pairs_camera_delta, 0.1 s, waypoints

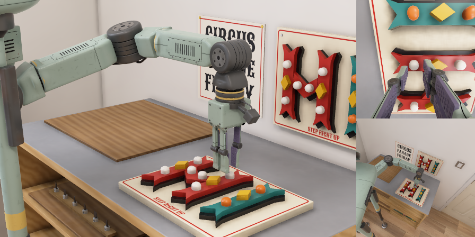R 115 98 1272, 0 95 30, -80 18 -57, 29. Base. Camera 556, -1 -95 -30

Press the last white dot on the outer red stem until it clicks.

position x=+4 y=+16 z=+5 rotation rx=+0.0 ry=-0.3 rz=-0.4 | base forward=+0 left=+0 turn_left=+0.0
